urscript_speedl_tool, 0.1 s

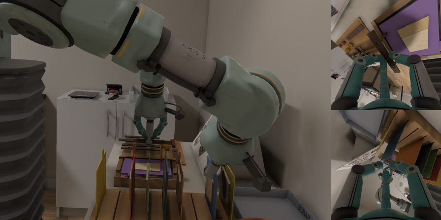R 114 209 655, -1 60 80, -100 2 -3, 17, tips 0 -16 147, 14 9 147, -14 8 147. L -29 266 987, -2 93 37, 2 37 -93, 12, tips 0 17 146, 7 -11 143, -6 -11 143. Base. Camera 1168, 1 18 98, 100 -6 0

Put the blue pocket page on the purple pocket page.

speedl(in_tool([0.053, 0.006, 0.045, 0.00, 0.00, 0.00]), a=5) # right
rq_move(223) # right
set_thumb([0.000, 0.000, 0.000]) # right
set_index([0.000, 0.000, 0.000]) # right
set_middle([0.000, 0.000, 0.000]) # right
speedl(in_tool([-0.003, 0.002, 0.006, -0.07, 0.02, -0.02]), a=5) # left
rq_move(255) # left
set_thumb([0.000, 0.000, 0.000]) # left
set_index([0.000, 0.000, 0.000]) # left
set_middle([0.000, 0.000, 0.000]) # left
set_base([0.000, 0.000, 0.00])
